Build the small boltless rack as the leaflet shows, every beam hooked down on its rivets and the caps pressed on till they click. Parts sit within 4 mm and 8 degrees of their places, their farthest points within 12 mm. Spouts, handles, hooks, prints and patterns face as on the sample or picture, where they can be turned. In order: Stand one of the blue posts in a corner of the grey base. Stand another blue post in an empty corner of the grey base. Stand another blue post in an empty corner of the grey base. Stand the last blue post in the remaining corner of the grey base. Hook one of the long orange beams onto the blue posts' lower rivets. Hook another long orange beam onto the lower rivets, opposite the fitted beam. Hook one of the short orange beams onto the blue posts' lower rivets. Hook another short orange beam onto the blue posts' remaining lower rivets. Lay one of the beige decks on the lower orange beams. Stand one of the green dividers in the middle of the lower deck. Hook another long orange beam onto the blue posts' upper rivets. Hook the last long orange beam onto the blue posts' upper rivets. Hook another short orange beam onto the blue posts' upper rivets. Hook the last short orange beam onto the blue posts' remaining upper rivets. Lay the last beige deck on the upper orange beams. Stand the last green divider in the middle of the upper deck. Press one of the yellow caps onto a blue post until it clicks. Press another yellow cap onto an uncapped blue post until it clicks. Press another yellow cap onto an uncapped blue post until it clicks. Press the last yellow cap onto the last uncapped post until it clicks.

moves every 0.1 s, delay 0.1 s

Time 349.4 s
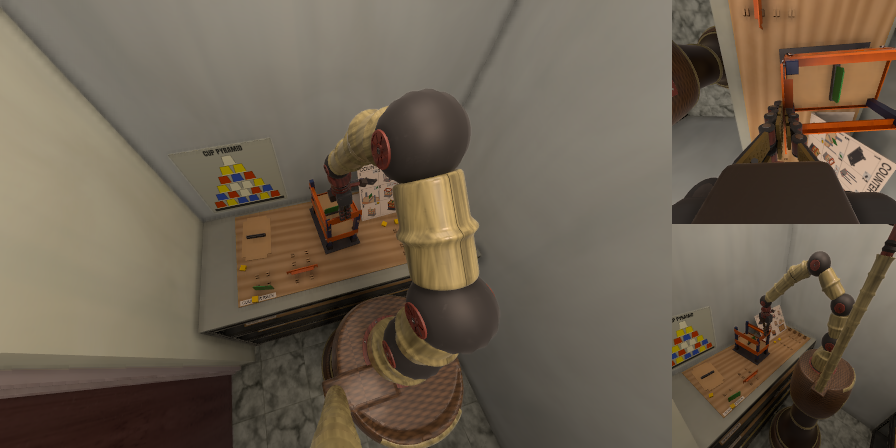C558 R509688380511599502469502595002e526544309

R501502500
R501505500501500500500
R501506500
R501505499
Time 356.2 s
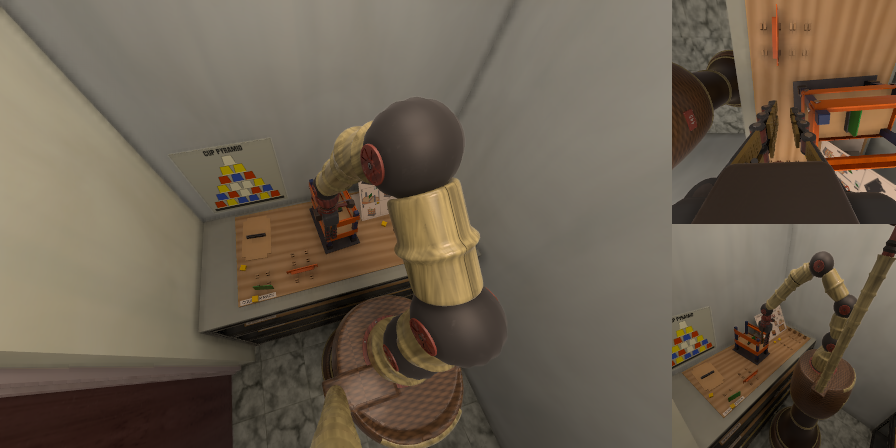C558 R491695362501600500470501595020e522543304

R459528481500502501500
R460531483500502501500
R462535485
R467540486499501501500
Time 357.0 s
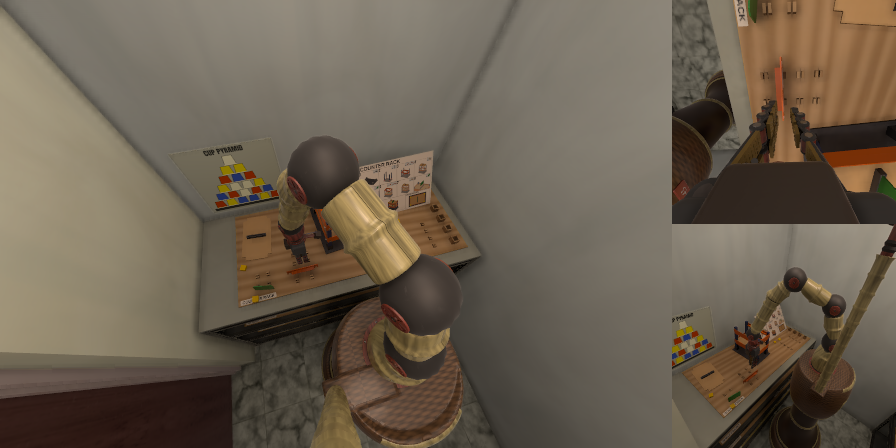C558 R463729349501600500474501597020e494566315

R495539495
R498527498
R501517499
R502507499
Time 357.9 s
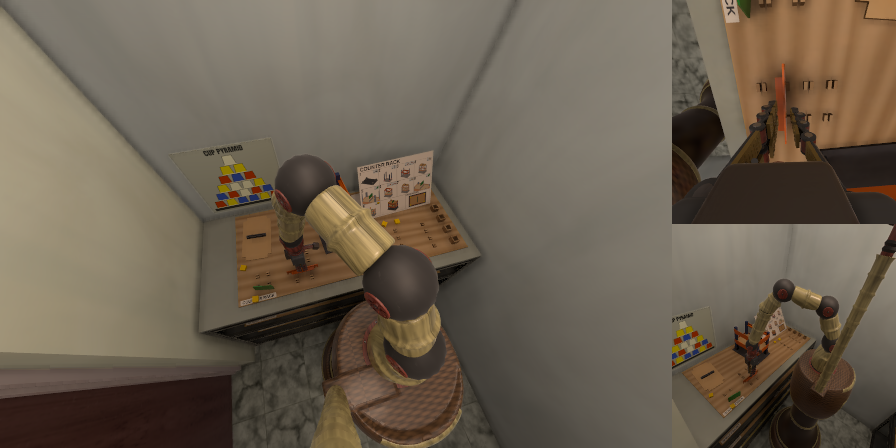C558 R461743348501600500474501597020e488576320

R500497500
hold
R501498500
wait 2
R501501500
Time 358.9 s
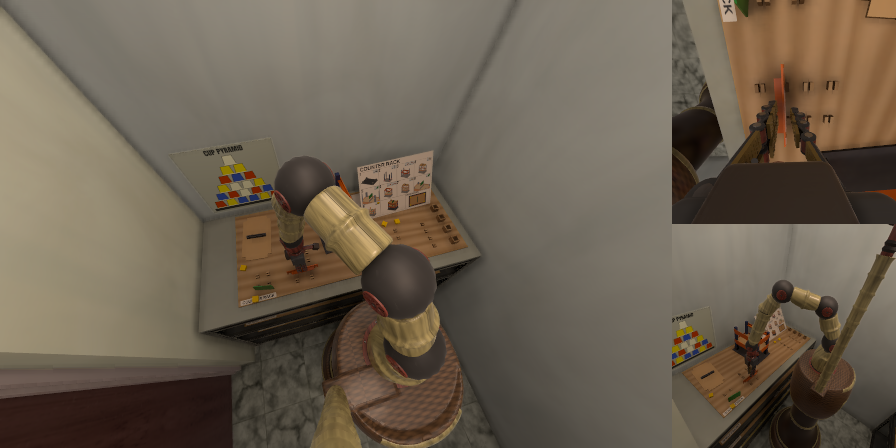C558 R461746348500600500475500597020e487579321

R502508499
hold
hold
R501498499
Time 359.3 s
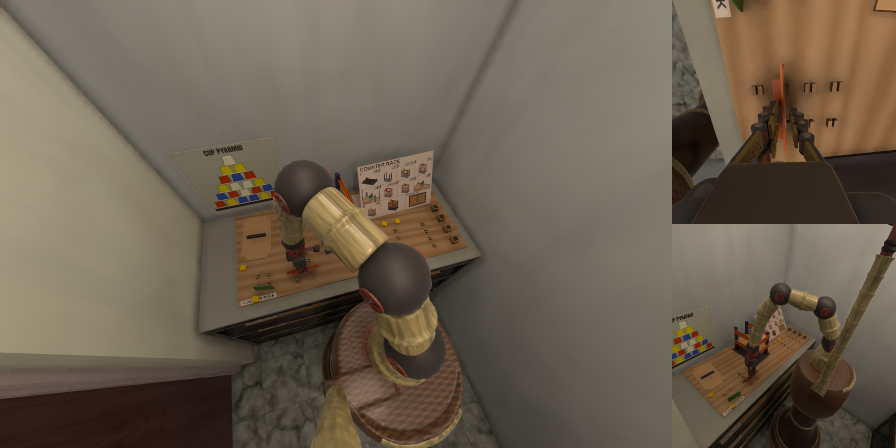C558 R461749348500600499475501597014e486581322

hold
hold
hold
hold
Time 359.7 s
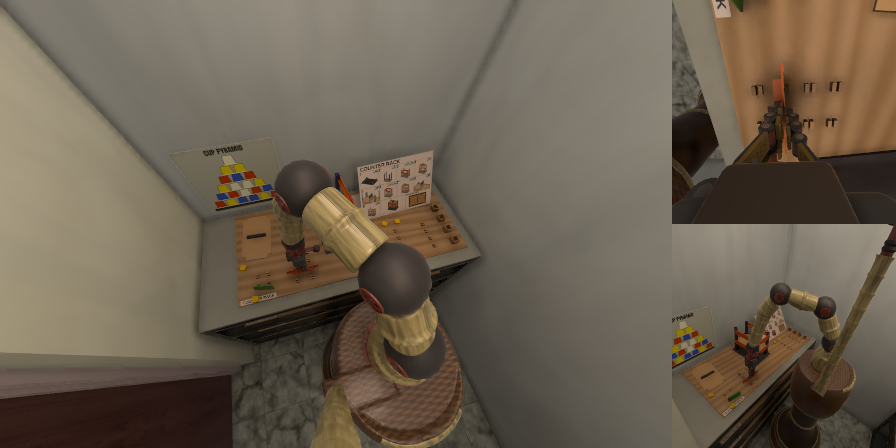C558 R461749348500600500475500597002e486581322

hold
hold
hold
R501493498
R501485498
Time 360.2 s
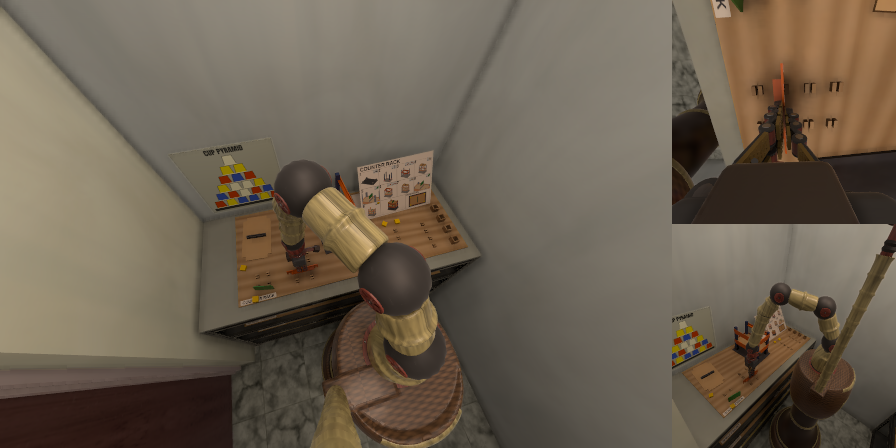C558 R461749348500600500475500597002e486581322

R502474499
R502464500
R501453503
R501447505
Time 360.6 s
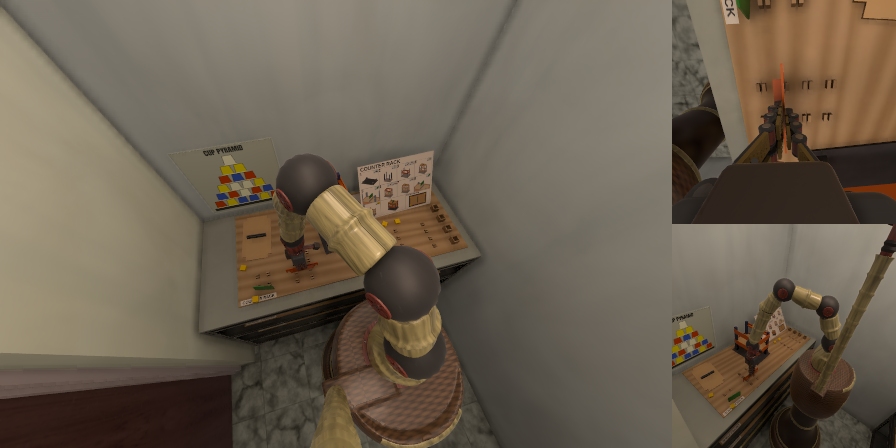C558 R462738348500600500475500597002e492570317

R501445508
R501445511500499499500
R501446515
R501447520
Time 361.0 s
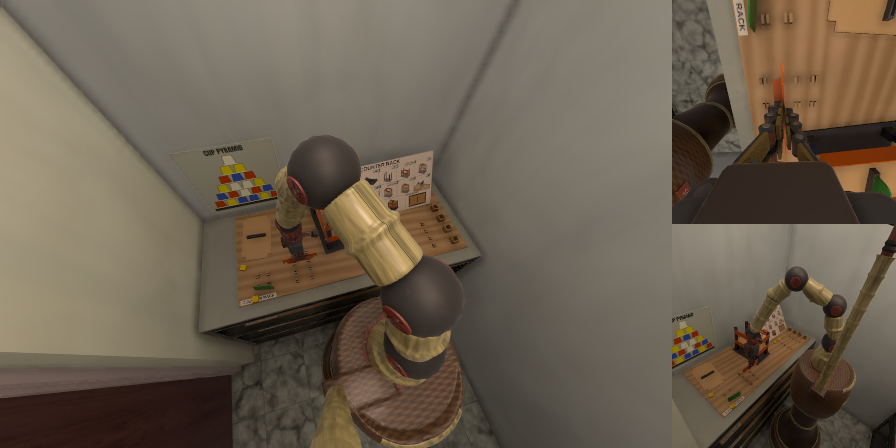C558 R461716352500600500474500597002e500556309

R502449525500500499500
R503452529500499498500
R504456533
R505460538
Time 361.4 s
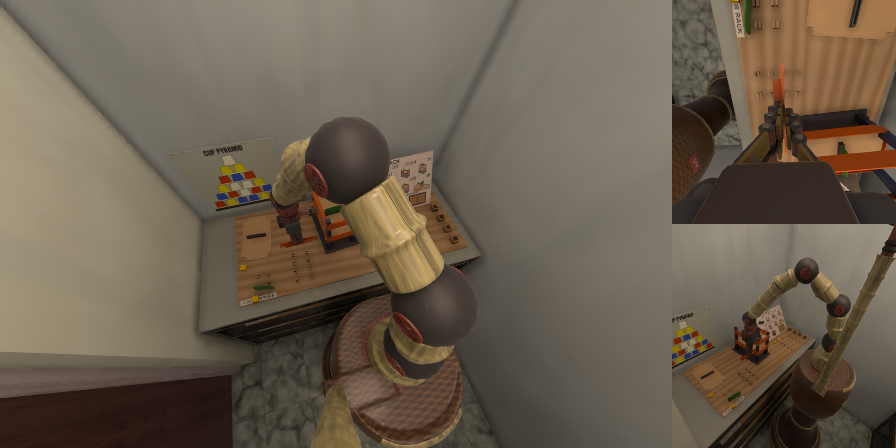C558 R462696363501600500473501596002e507549307

R506465542500499499500
R508470545501499498500
R510475548501499498500
R511479549501499498500
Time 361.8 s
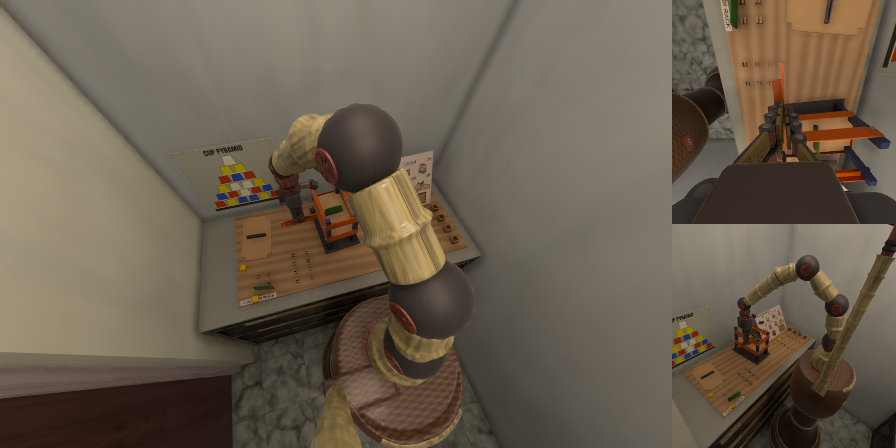C558 R463684378503600499472501596002e509548311

R513484550501498498500
R514488551502498498500
R515490551502499498500
R517492551501499498500
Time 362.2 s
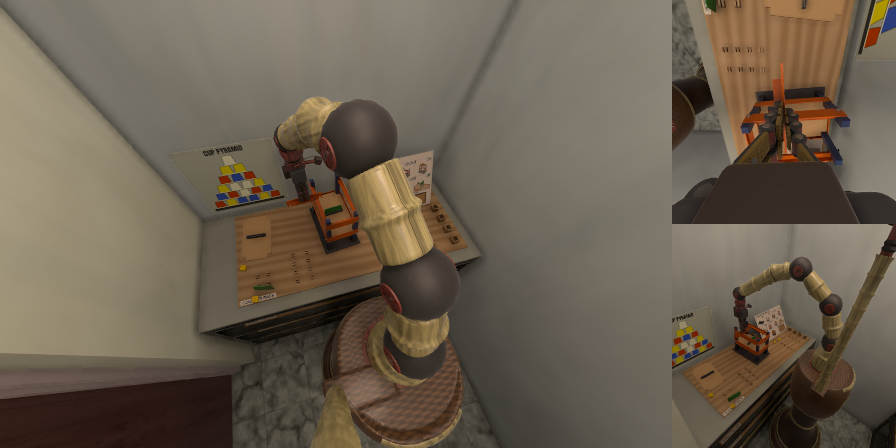C558 R469677402506600500470502595002e509555323

R518493551501498498500
R519495550
R521498549502499498500
R522502548502499498500
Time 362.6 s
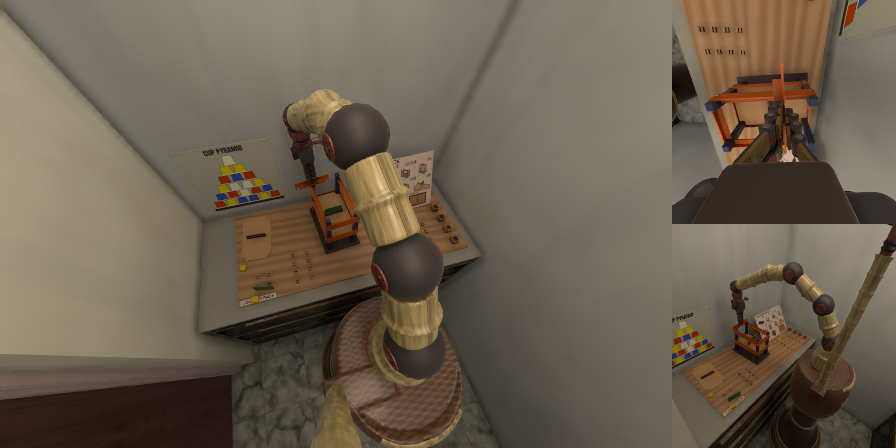C558 R476675423508600500468502595002e510564335

R522508545
R520514540501499499500
R515520527501499499500
R509522513
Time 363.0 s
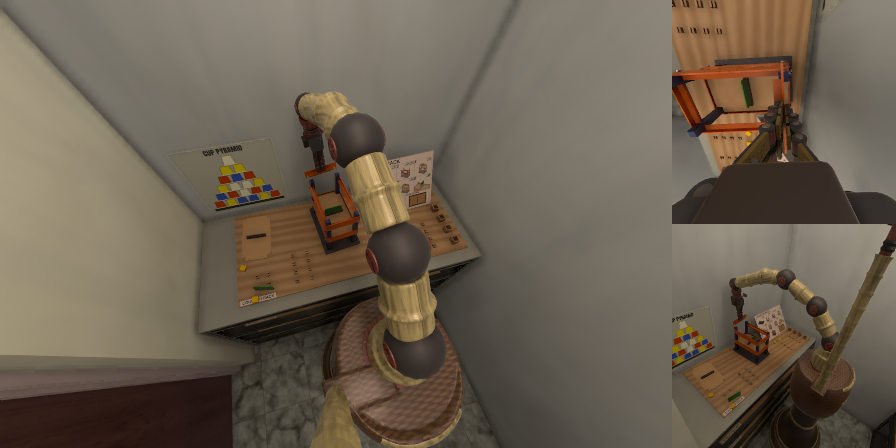C558 R484680441510599501467503594002e511577347

R505518503
R503511498
R503504497
R502501498
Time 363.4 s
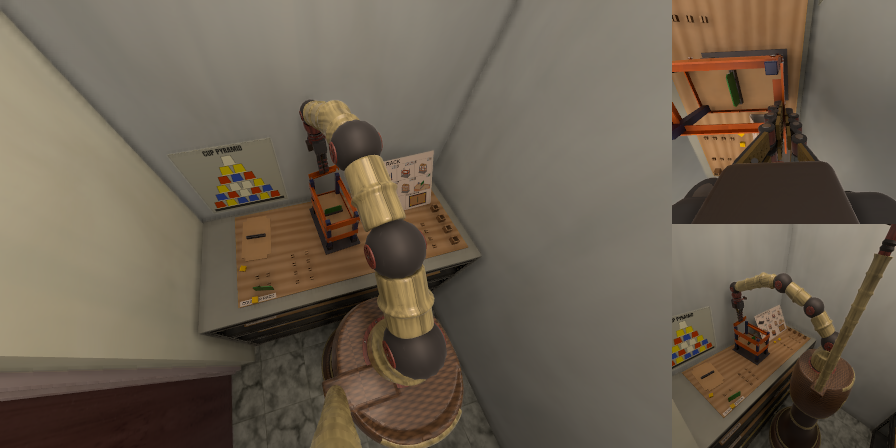C558 R485687443511599502466502594002e512579348

hold
hold
hold
hold
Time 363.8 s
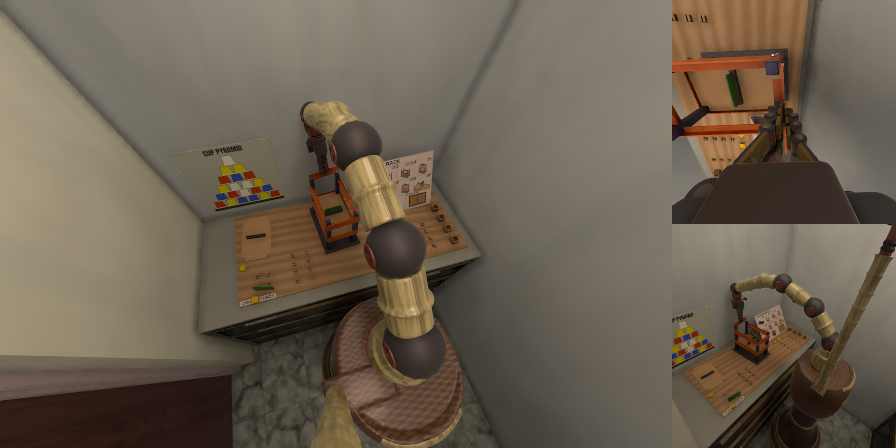C558 R485688443511599502467502594002e512580348

hold
hold
hold
R502500498
R502502498501500500500
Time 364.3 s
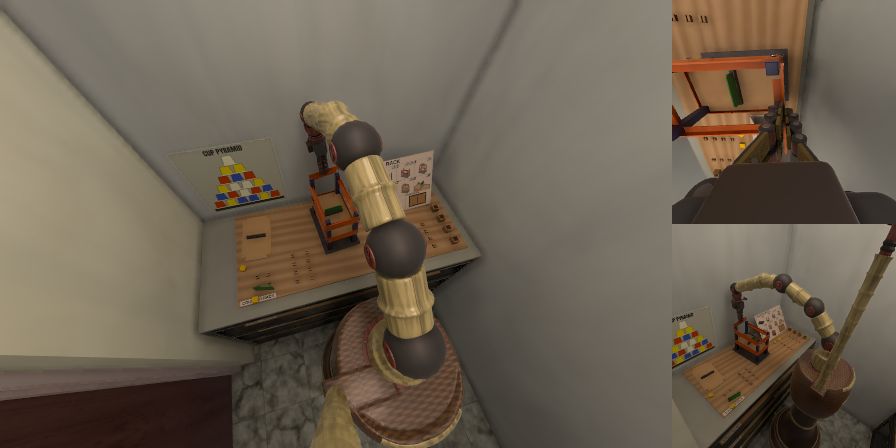C558 R485688443511599502467502594002e512580348

R502504498
R501505498
R499505497
R497504497500500501500
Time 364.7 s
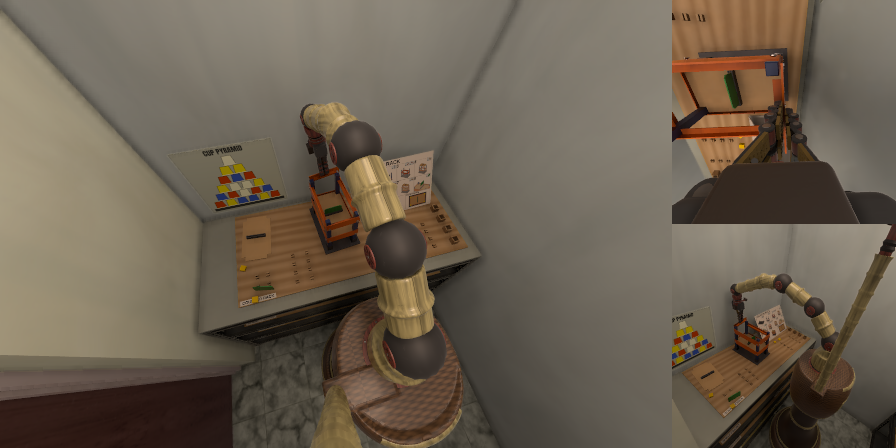C558 R485690443511599503467501594002e511580348

R498503497499500503500
R501504498498500506500
R505505499497500508500
R506506500497500507500
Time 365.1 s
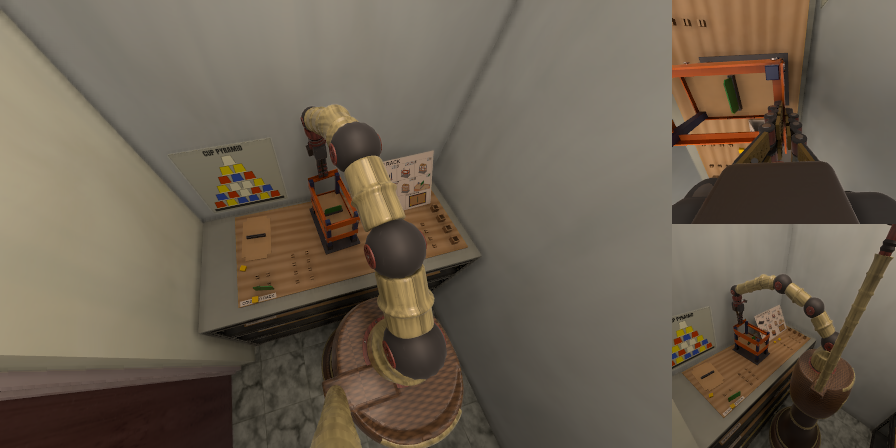C558 R484692442507600501467501594002e512581349

R504509498498500505500
R502513497
R500517496
R498516497
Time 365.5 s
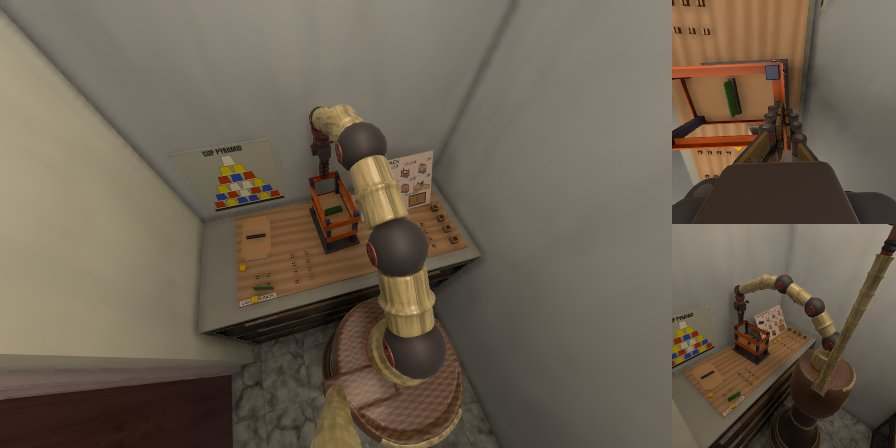C558 R485694443499600499467501594002e514582351

R498512497
hold
hold
hold
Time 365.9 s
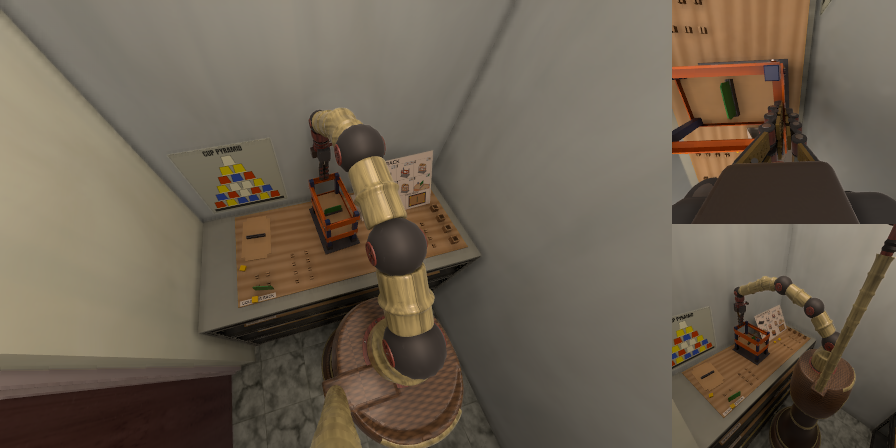C558 R485697443500600499466501594002e514584352

R500517495
R500526494
R499524493500500500500
hold
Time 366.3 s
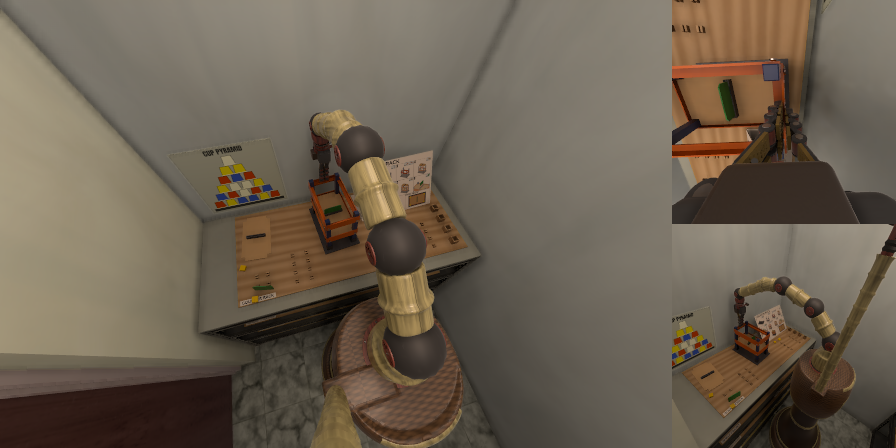C558 R484700444500600499467501594002e513585353

R499515493
hold
hold
hold
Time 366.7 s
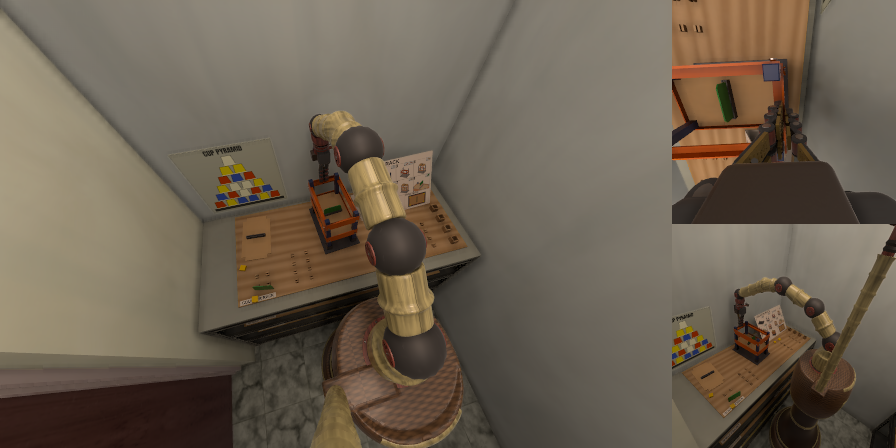C558 R484700444499600500466500594002e513585353

R499515493
hold
R503513494
R507512495
R507511495
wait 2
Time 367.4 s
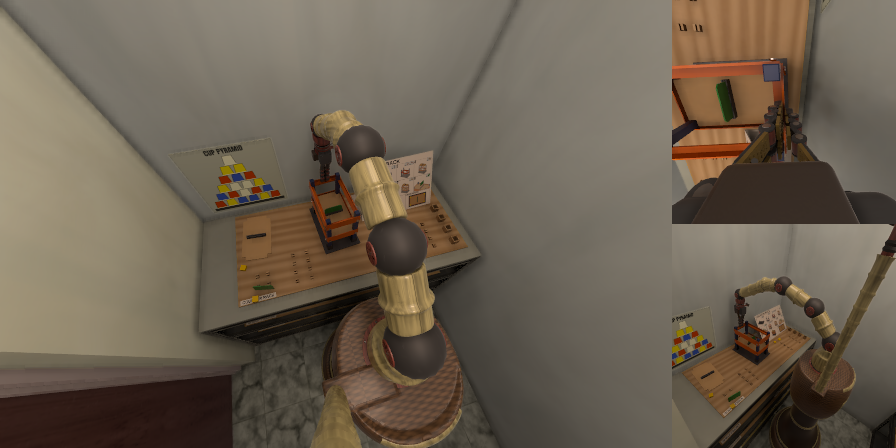C558 R486700444499600500467500594002e515585353

R503508496
R502505497
R501502498
R501500498499499499514
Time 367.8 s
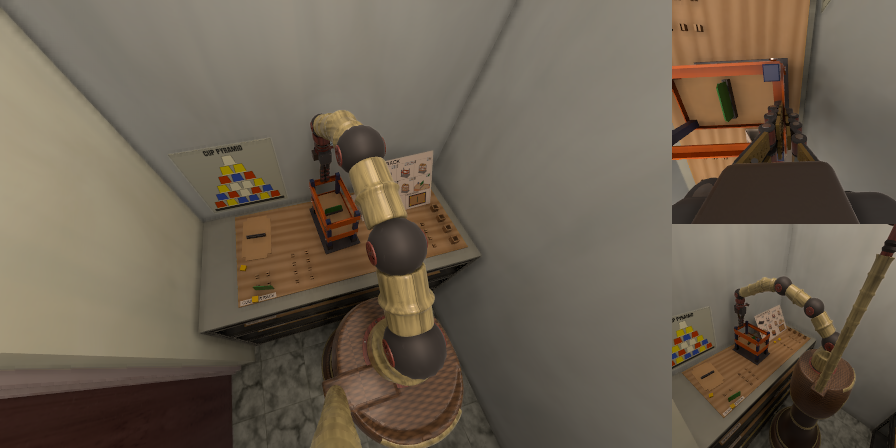C558 R486700443500600499467501594002e515585353

R501499498
R501499498500500500500
hold
hold
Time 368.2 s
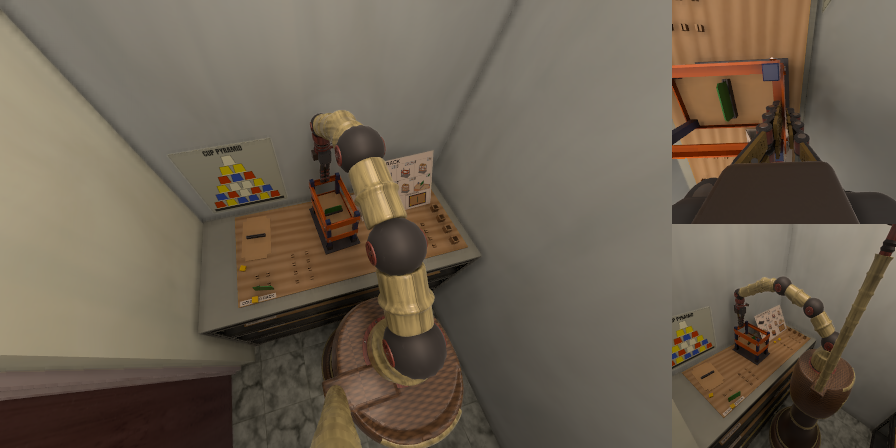C558 R486700443500600499466501594011e514585352

hold
R502497498
R502492499
R501485499500500500516
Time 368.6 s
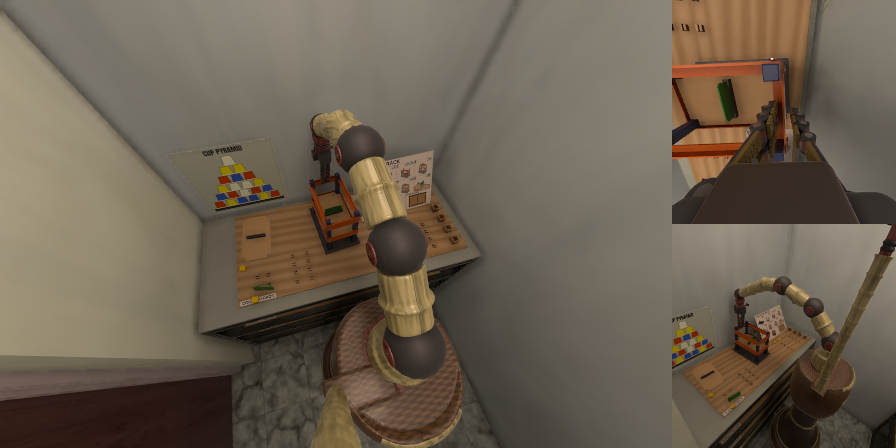C558 R486700442500600499466501594020e515584352

R499473497
R494465494
R482463489500501500500
R470471482500502500500
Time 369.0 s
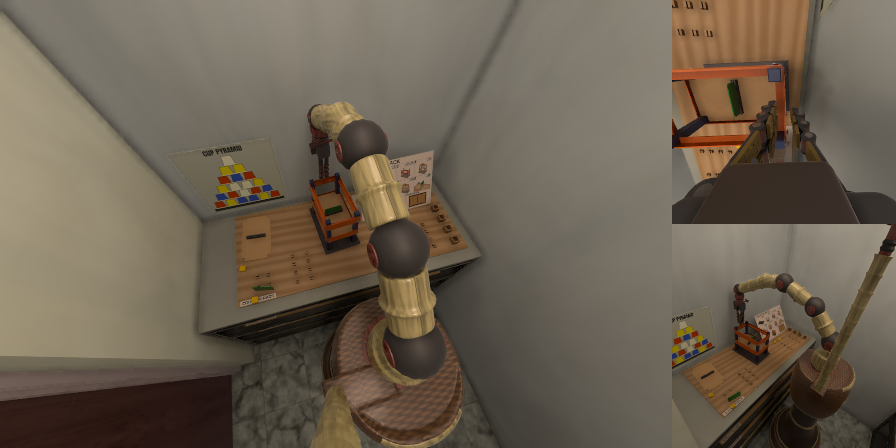C558 R482687440500600499467501594026e513578347

R459486476500502500500
R454500473500502500500
R453510473500503500500
R454514474500503500500
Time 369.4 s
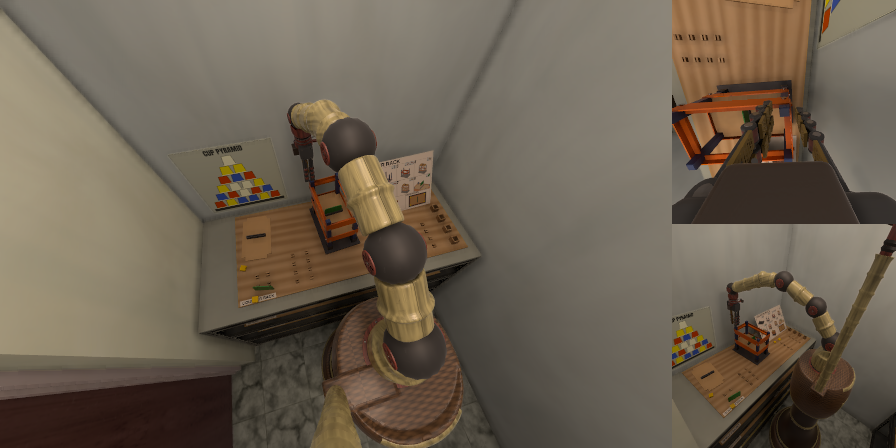C558 R466685432500600499469501595036e507575343

R456518473
R456520473500502501500
R456521473500503501500
R457522474500503501500
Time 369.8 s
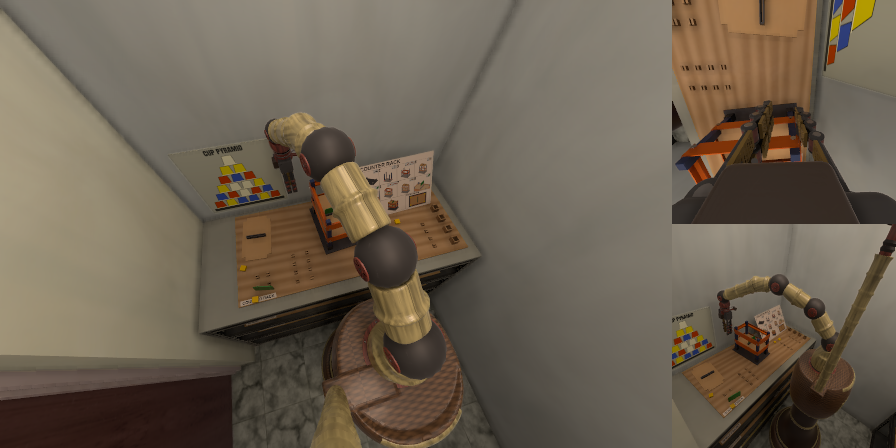C558 R447693421501600499473501596036e497577340

R458524475500502501500
R458526475500502501500
R459527476500502501500
R460528476500502501500
